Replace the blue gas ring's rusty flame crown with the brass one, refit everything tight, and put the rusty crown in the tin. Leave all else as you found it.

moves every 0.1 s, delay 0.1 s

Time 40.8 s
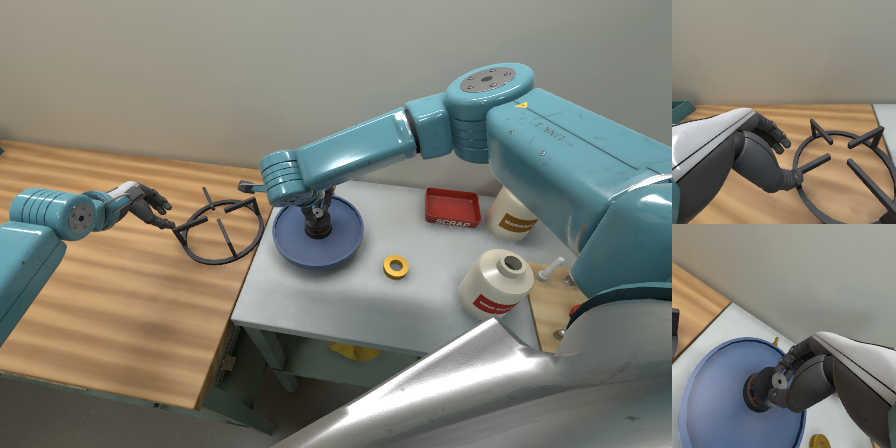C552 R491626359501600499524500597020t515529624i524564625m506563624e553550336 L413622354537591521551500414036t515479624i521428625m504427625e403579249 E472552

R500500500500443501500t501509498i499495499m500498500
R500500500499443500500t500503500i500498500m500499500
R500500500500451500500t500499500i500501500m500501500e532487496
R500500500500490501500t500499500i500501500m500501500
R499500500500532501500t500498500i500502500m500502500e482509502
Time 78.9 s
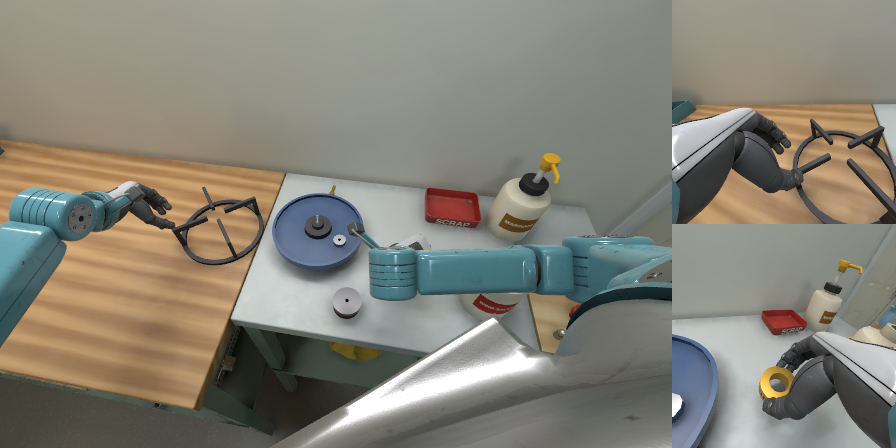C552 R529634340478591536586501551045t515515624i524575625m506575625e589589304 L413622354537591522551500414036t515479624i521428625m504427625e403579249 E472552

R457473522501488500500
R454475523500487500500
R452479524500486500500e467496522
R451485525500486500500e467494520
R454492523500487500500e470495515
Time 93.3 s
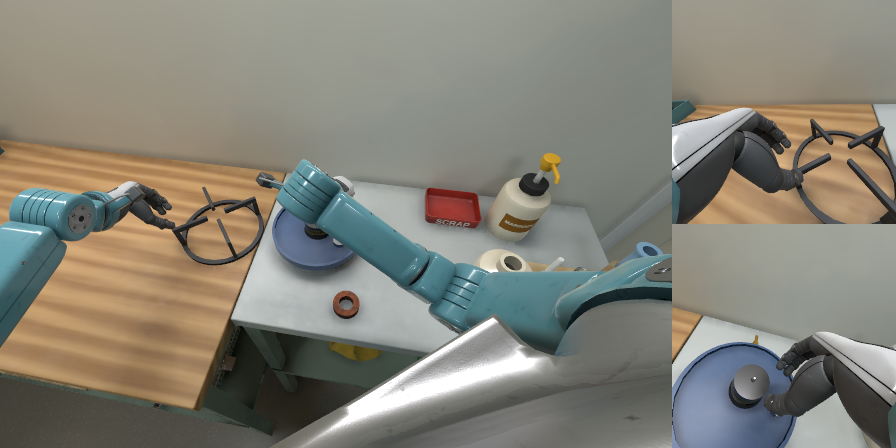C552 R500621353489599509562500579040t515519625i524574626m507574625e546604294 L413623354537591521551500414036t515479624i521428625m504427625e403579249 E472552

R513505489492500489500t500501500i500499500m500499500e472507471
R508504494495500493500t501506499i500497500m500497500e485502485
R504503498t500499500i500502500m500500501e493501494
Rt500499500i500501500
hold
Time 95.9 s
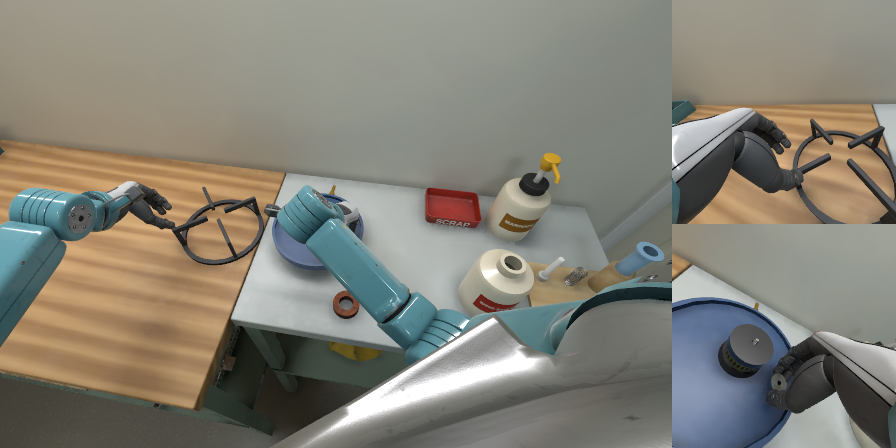C552 R504637349500600500562500579022t515525625i524562626m507562625e540608281 L413622354537591521551500414036t515479624i521428625m504427625e403579249 E472552

Rt501515496i499496498m499494498
R500499500
R500492500i499493498m500493498
R500484500
R499475501500496500500
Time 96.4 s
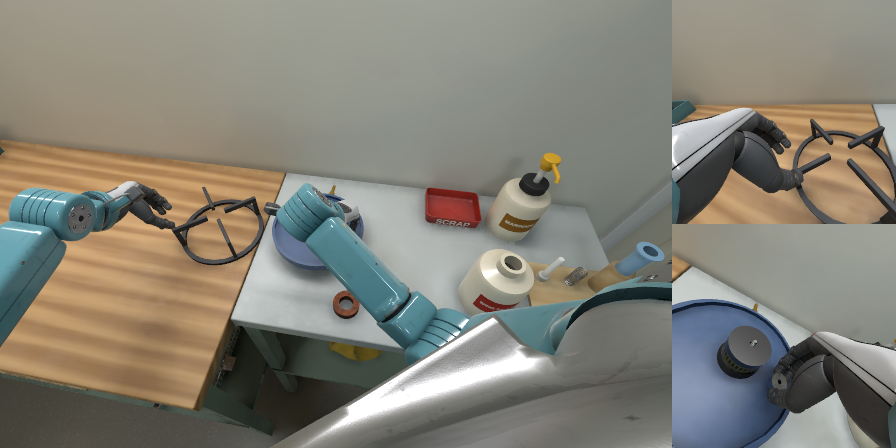C552 R504634349500600500562500579020t515528624i524564625m506562625e540608282 L413622354537591521551500414036t515479624i521428625m504427625e403579249 E472552

R498471502500490500500
R498476502500483500500e512499510
R497485503500476500500e520500509
R495491504500469500500e526501508
R494494505500463500500e534499512
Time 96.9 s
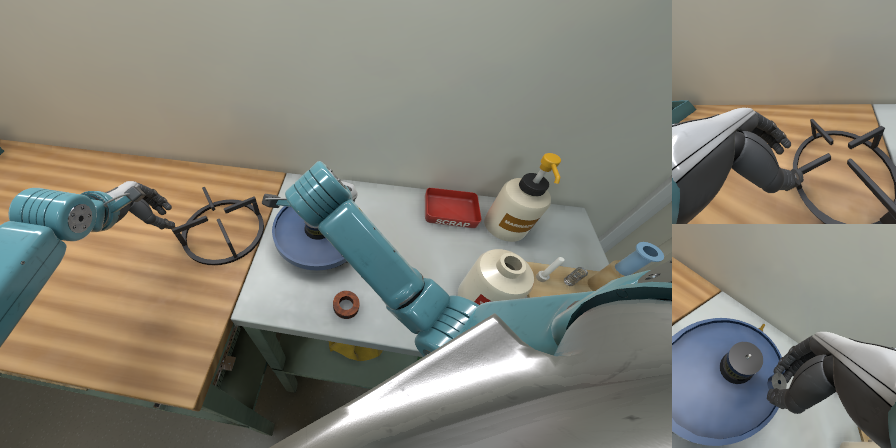C552 R502623350500600500529500596020t515528624i524563625m506562625e547608287 L413623354537591522551500414036t515479624i521428625m504427625e403579249 E472552

R494496506500457500500e540495516
R493497506500453500500e541492517
R493498506500450501500
R492499507500449501500
R492499507500449501500e533477530
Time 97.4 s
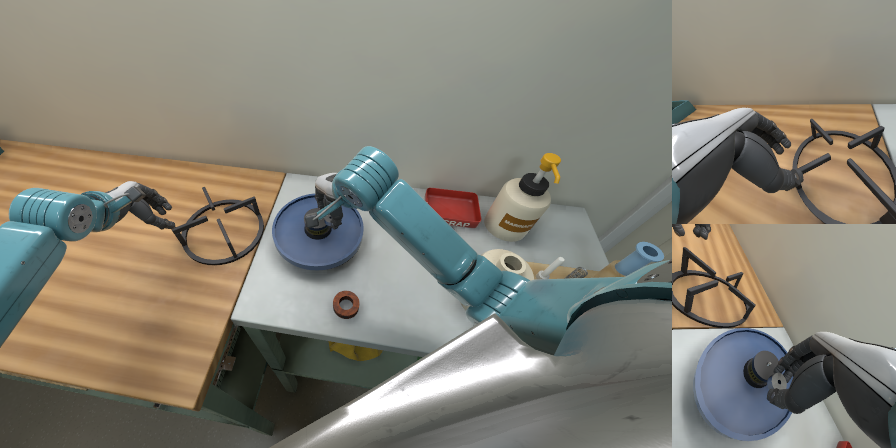C552 R498622353501600501445500584020t515528624i524563625m506562625e567602297 L413623354537591522551500414036t515479624i521428625m504427625e403579249 E472552

R493500507499450500500
R493500508499450500500
R492500508499450501500
R493500507500452501500
R494500507500455501500
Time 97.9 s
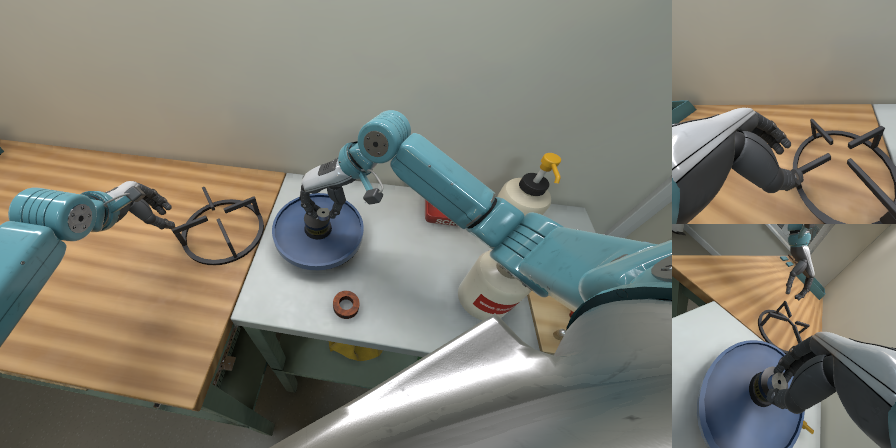C552 R494622357501600500400501507020t515528624i524563625m506562625e571589313 L413622354536591522551500414036t515479624i521428625m504427625e403579249 E472552

R494501506500461501500
R494501505500467500500
R495501503500473500500
R497501502500479500500
R498504502500486500500
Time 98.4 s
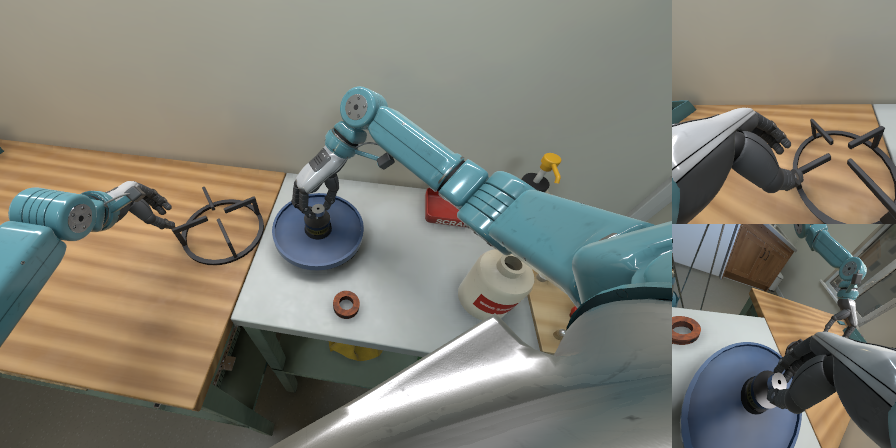C552 R492623359500600500413500451020t515528624i524563625m506562625e559581323 L413622354536591521551500414036t515479624i521428625m504427625e403579249 E472552

R499505501500492500500
R500504500
hold
hold
hold
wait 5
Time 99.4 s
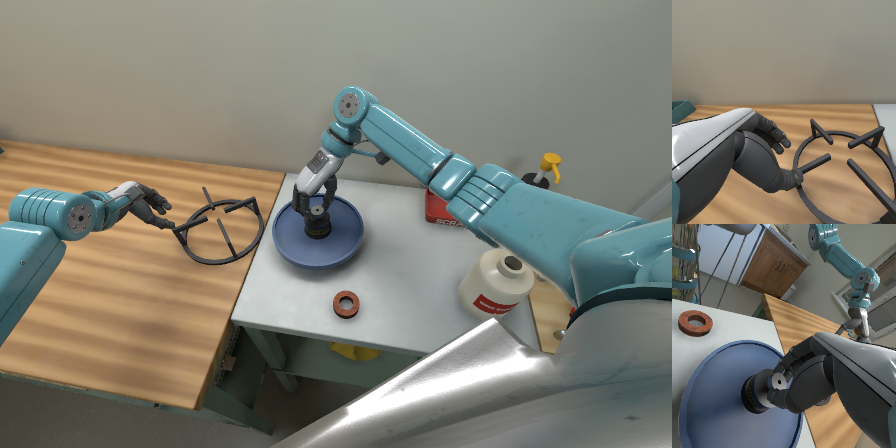C552 R491624359500600500417500445020t515528624i524563625m506562625e556580323 L413622354537591521551500414036t515479624i521428625m504427625e403579249 E472552

R499501500
R499502500
R499502500500499500500
R500503500
R500504500
R500504500t499512497m500494498
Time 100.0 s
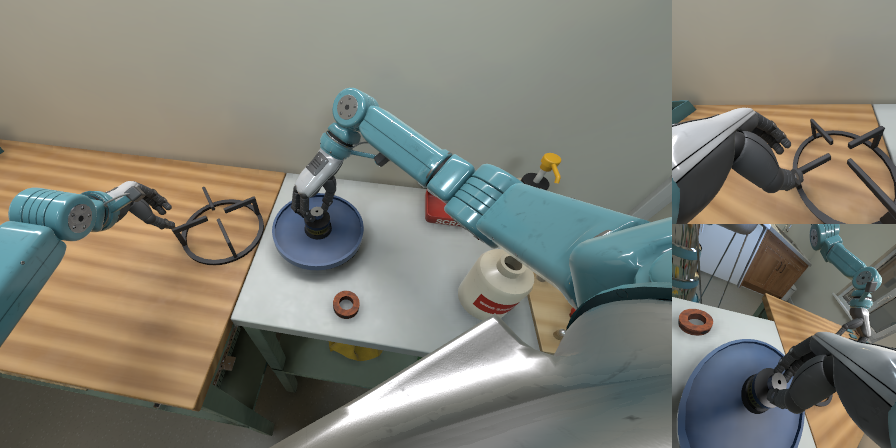C552 R491626359500600500417500444020t515528624i524563625m506562625e556581323 L413622354537591521551500414036t515479624i521428625m504427625e403579249 E472552

R500503500
hold
hold
R500501500500523500500
R500501500500547499500
R501501500500556500500e534526471
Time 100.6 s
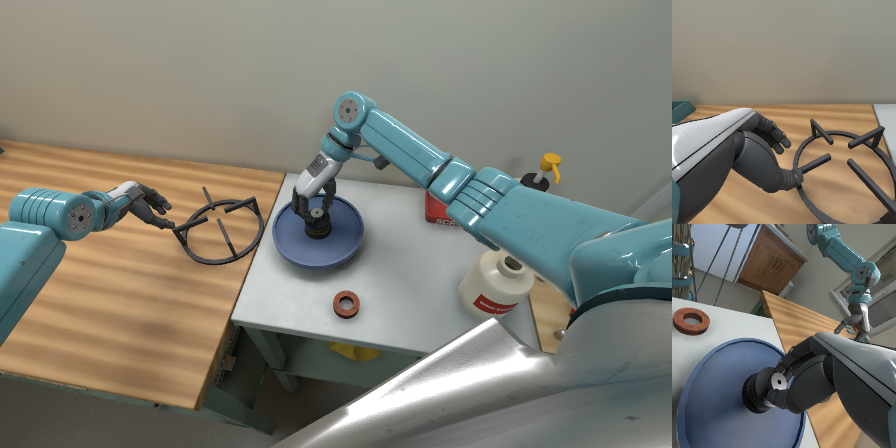C552 R491626359500600500411500455019t514528624i524563625m506561625e559583322 L413623354537591521551500414036t515479624i521428625m504427625e403579249 E472552

R501501501500557501500t502513497
R501501500500557500500
R500501500500557500500e498525471
R500501500500557501500
R500501500500557501500
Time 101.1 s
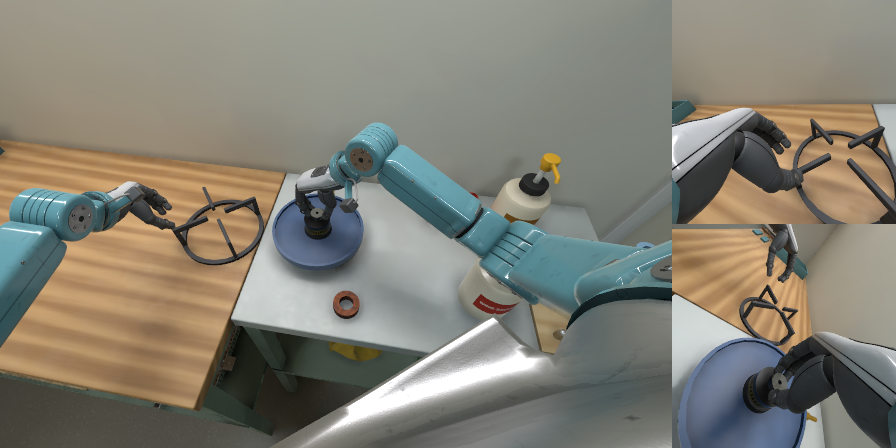C552 R491626359500600500422500563019t513528624i524563625m507562626e566598304 L413623354537591521551500414036t515479624i521428625m504427625e403579249 E472552

R500501500500557500500
R500501500500558499500t504513497
R500501499500558499500e459500499
R500501499500557499500t503510498i499495499m500495499e461491508
R500501500501557500500t500503499i500498499m500498499
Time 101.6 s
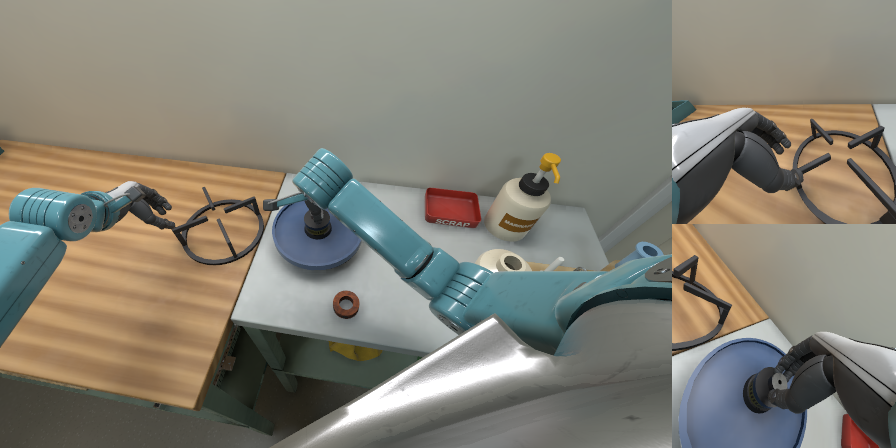C552 R492626360499600499516501599020t514528624i524563625m507562626e545602299 L413623354537591521551500414036t515479624i521428625m504427625e403578249 E472552

R499500499501550500500t499500500i500501500m500501500
R499501499500511499500t499499500i500502500m500502500
R499501500500468499500t500498500i500502500m500502500e532507504
R501500500500448500500t500497500i500502500m500502500
R500500500500444500500t500496500i500503500m500503500
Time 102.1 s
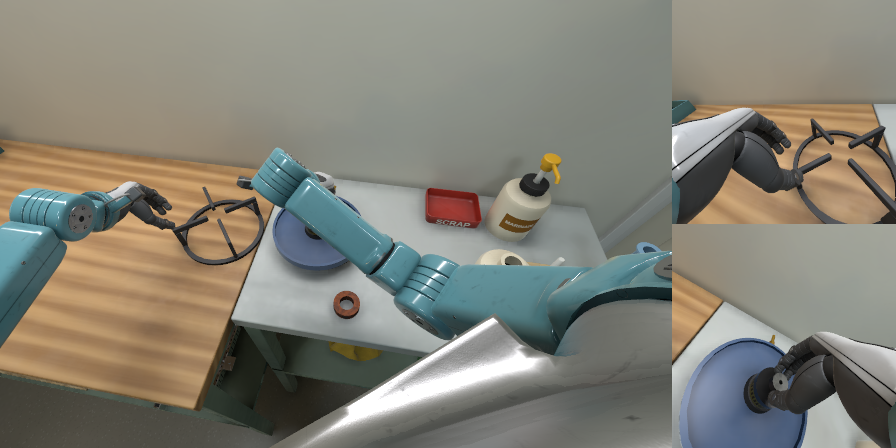C552 R492627359500600500542500591024t513526624i524565625m507564626e540601299 L413623354537591521551500414036t515479624i521428625m504427625e403579249 E472552

R499500500500443500500t500498500
R499500500500443500500t501500500m500504500e552486515
R500499500500444501500t502501500i500501500
R500499501499444501500i500501500m500502499
R500500501499444501500
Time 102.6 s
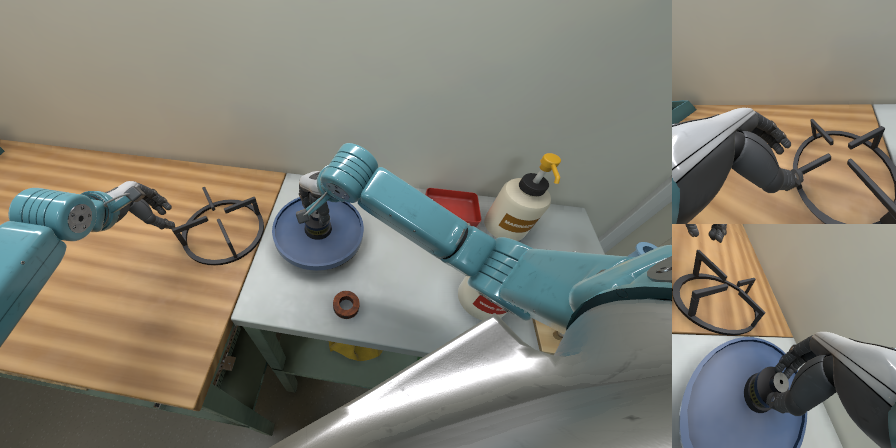C552 R491627359501600500434500576030t514524624i524568625m507569626e570594308 L413623354537591522551500414036t515479624i521428625m504427625e403579249 E472552

R500499502500444501500t501501500
R500499502500444501500e493478525
R500499502499444500500t501503500i500498500m500498500
R499499501499444500500t500505500i500496500m500495500
R499498501500451501500i500496500
